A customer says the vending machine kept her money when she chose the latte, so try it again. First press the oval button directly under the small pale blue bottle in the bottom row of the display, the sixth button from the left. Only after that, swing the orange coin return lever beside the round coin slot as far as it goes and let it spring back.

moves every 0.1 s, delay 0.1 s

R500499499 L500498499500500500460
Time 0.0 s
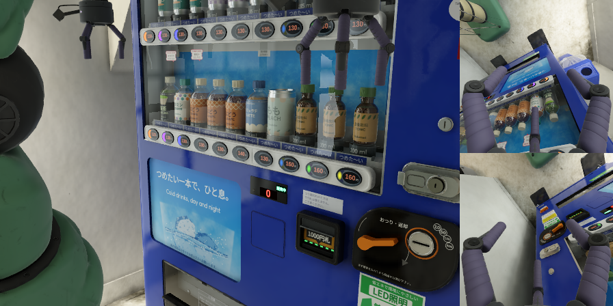C513 R539510394500600500430500571102e480423334 L414502543500600500430500571102e376431465

R500501500501500499500 L503501496501500499460
R501504501 L508504492502500498460
R502509503503500497500 L516511485504500496500
R504514506504500496500 L525516479506500494500
R505520509505500495500 L534523472508500492460
R506525511506500495500 L541528467508500491460
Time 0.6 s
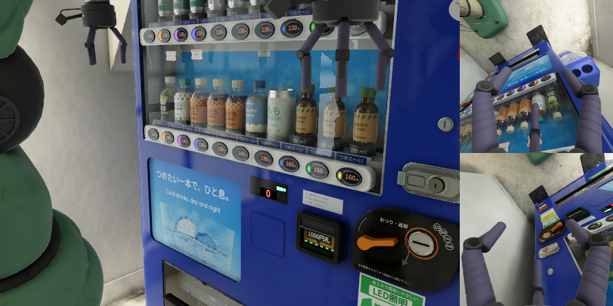C513 R539513395502600502430500571102e480423334 L419505540503600503430500571081e375429462

R507530513506500494500 L546530464509500491460
R508534515506500494500 L548532462508500491460
R509537516506500494500 L548532462508500491469
R509538517506500494500 L548532462508500491500
R509538517506500494500 L549532463508500491500
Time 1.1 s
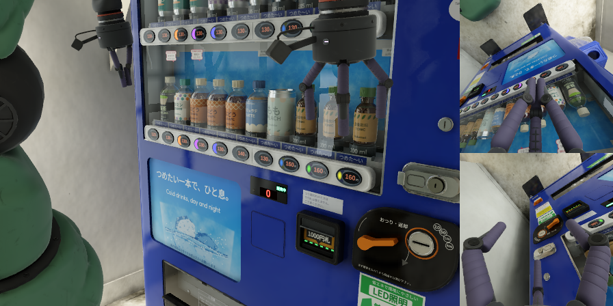C513 R543525401510599510430500571102e483425337 L436518527515598515430500571002e375425456

R508538518506500494500 L549532463508500491500
R508538517506500494500 L549532463509500491500
R508539517506500494500 L549532464509500491500
R508538517506500494500 L550532465509501491500
R508537517506500494500 L550531466508501491500
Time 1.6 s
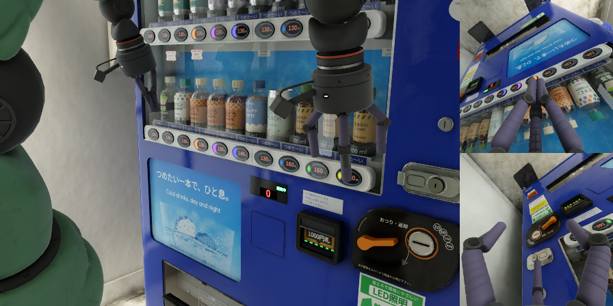C513 R547541408517597517430500571102e491430343 L456531513525593527429499571002e381425455

R508537517506500494500 L550531467508501490500
R509537517506500494500 L551530468508500490500
R509538517506500494500 L553531469508500490500
R509537518506500494500 L555531471508500490500e545531499
R509538518506500494500 L556530475508500491500
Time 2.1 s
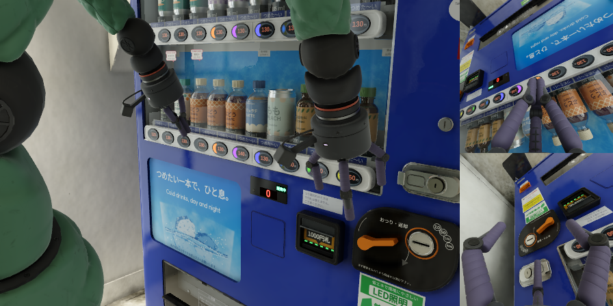C513 R551557415525594524430500572102e498438350 L477544500536586536430499571002e394432457

R510538518506500494500 L556528480509500491500
R511536516505500494500 L552522489508500491500
R510533515505500494500 L544515499507500492500
R509528513505500494500 L533508507505500494500
R508523511505500495500 L523503512
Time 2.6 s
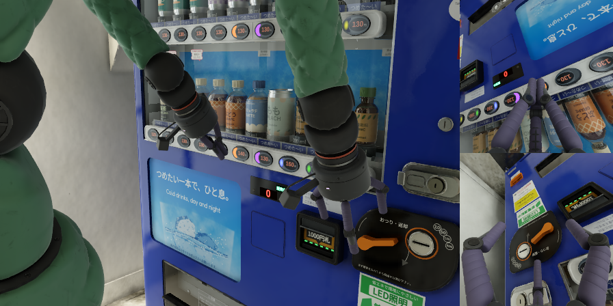C513 R555573422532590531430500571102e501452356 L498556492545577545430500571002e411445455

R506518508 L515499513502500498500
R505512506 L511498512
R503508504 L507498509
L504498506
hold
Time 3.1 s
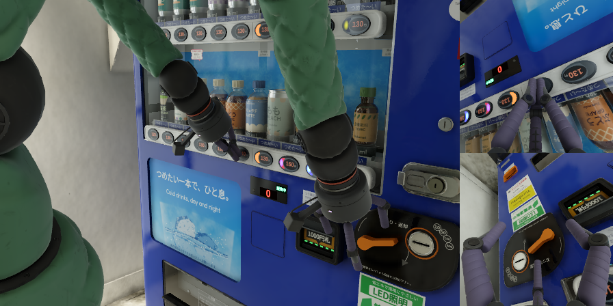C513 R558580426535587535430500571102e501462358 L505557496548575546430500572002e416448456

hold
hold
hold
hold
hold
R500498500
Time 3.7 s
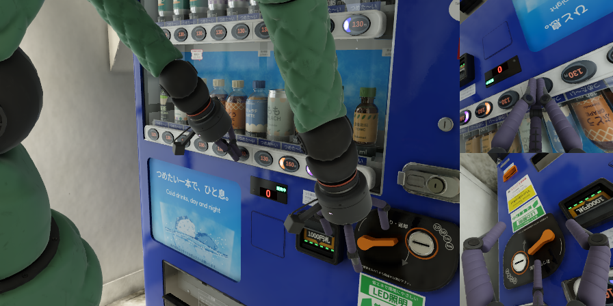C513 R558581426536587535430500571102e501463359 L505557496548575546430500572002e416449456

hold
hold
R499498500
hold
hold
hold
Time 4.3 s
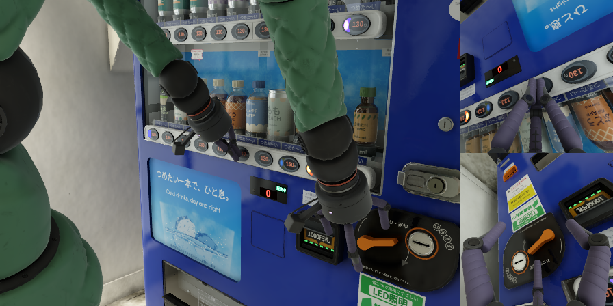C513 R558581426536587535430500571102e501462359 L505557496548575546430500572002e416449457

R501503502 L499498501
R502507504500500499500 L494498495
R503511504 L485497487
R502512503 L476496478501500500540
R503513499 L468494471500500500540
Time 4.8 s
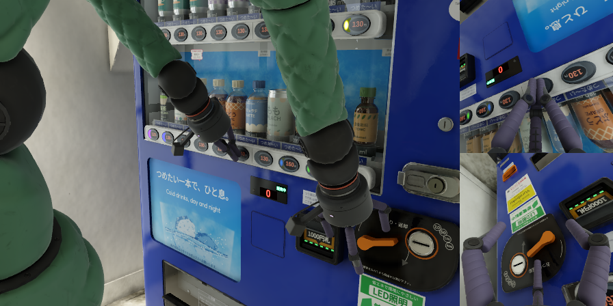C513 R559583427536587535430500571102e501465359 L504557495548574547430500572002e414448455

R503514496 L464492466500500500540
R504516495 L463491465500500500540e475484484
R504518495 L465490466500500500540e477484485
R503521495 L469491470500500500540
R501521497 L473491474500500500540
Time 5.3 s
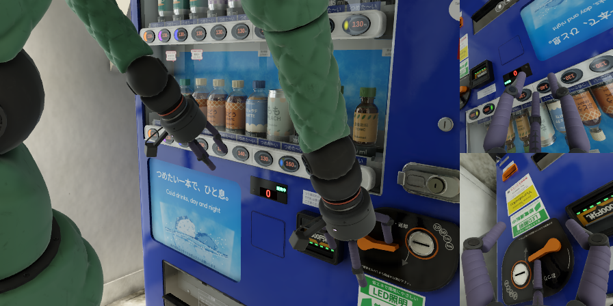C513 R561589426536586535430500571102e502470360 L491554482548574547430500572053e404442449

R499521498 L478492479500500500531
R497519499 L483493484
R496516500 L489495490
R495514501 L493496494
hold
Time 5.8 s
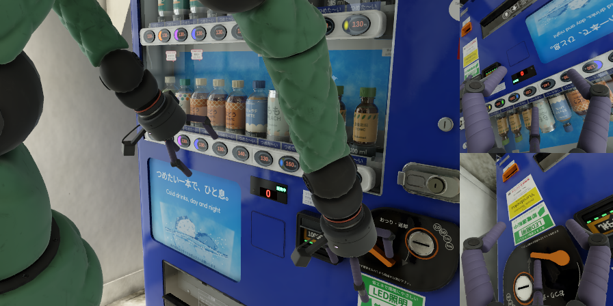C513 R562595426538586536430501571102e501477361 L482551474549574547430500572102e397439444

L498498498
hold
hold
R495507499
hold
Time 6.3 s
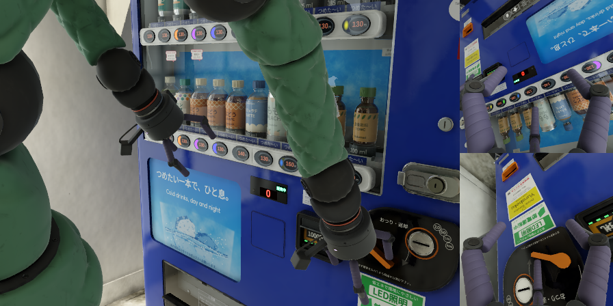C513 R562596426539585536430501572102e500479361 L481551473548574547430500572102e397438444

hold
hold
R494507499 L499498500
L499497500
hold
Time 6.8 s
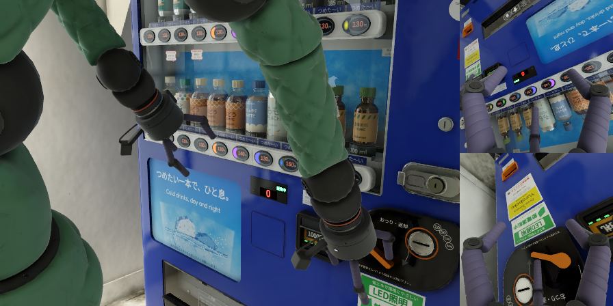C513 R562596426539585536430501572102e500479361 L481551473548574547430500572102e397438444

hold
hold
R495498498
R496489496
R492479494
R486472492
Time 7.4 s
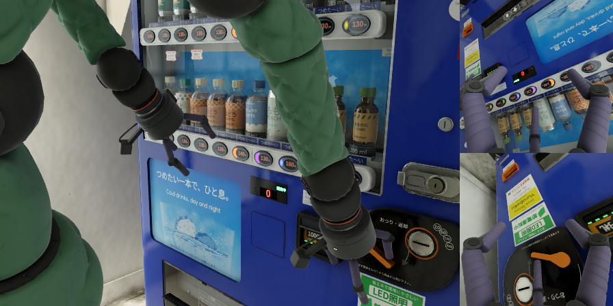C513 R562594426538585536430501572102e500475360 L481551473548574547430500572102e396438444

R476470484
R466471474
R463471467
R463472466
R468478471
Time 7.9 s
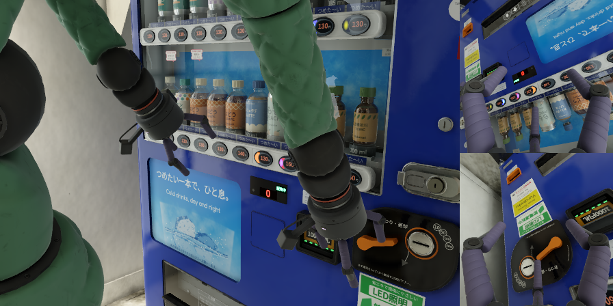C513 R552582418537586535430501572102e491463351 L481551473548574547430500572102e396438444

R476485478
R485492486
hold
hold
R498498499
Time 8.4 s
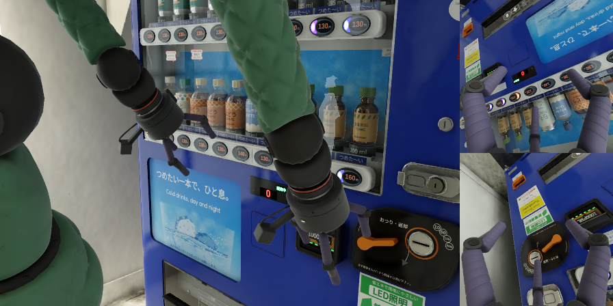C513 R545578411536586535430500571102e485459346 L481551473548574547430500572102e396438444

hold
hold
hold
hold
R498498499
hold
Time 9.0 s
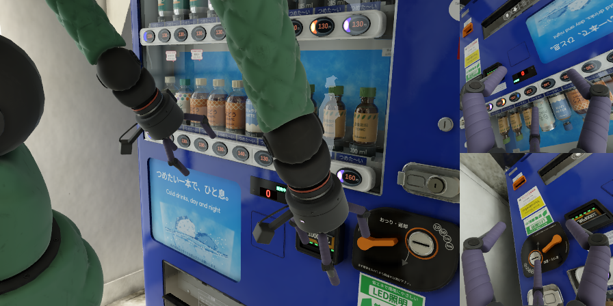C513 R544578411536586535430500571102e485459346 L481551473548574547430500572102e396438444

hold
hold
hold
hold
hold
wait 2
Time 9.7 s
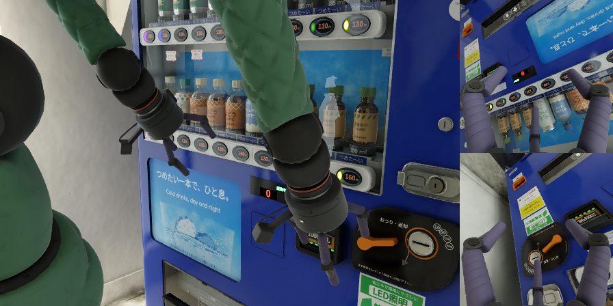C513 R544578410536586535430500571102e485459346 L481551473548574547430500572102e396438444

hold
hold
hold
hold
hold
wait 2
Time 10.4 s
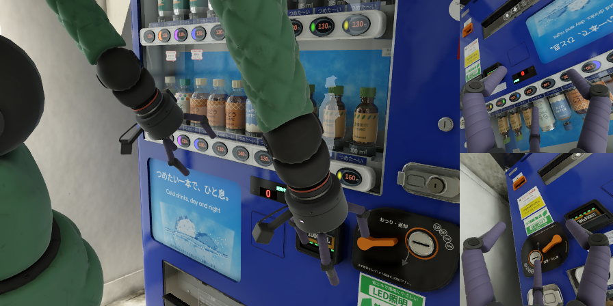C513 R544578410536586535430500571102e485459346 L481551473548574547430500572102e396438444

hold
hold
hold
hold
hold
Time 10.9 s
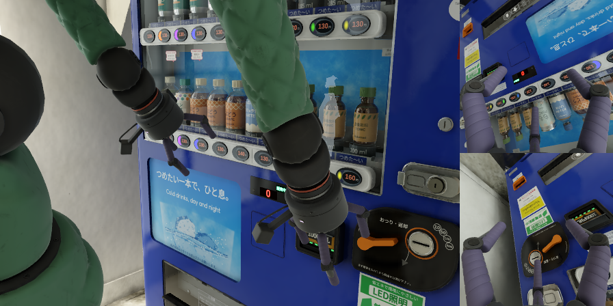C513 R544578410536586535430500571102e485459346 L481551473548574547430500572102e396438444

done
